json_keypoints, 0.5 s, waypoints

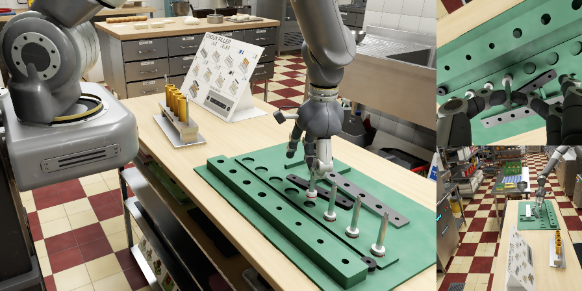R 550 -115 947, 0 0 -100, 46 89 0, 5, tips 0 -17 157, 30 100 175, 0 12 160, -30 103 173. Base. Camera -19 -650 1375, 46 78 -44, 86 -51 0
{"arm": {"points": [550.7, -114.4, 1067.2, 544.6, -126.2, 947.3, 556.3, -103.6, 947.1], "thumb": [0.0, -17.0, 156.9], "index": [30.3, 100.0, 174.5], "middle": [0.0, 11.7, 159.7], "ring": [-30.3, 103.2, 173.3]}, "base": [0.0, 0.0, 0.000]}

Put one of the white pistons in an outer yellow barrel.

{"arm": {"points": [547.9, -92.6, 1094.8, 543.3, -102.1, 974.8, 552.0, -84.1, 974.7], "thumb": [0.0, -6.7, 151.6], "index": [30.3, 99.6, 174.7], "middle": [0.0, -5.8, 149.6], "ring": [-30.3, 109.1, 169.4]}}
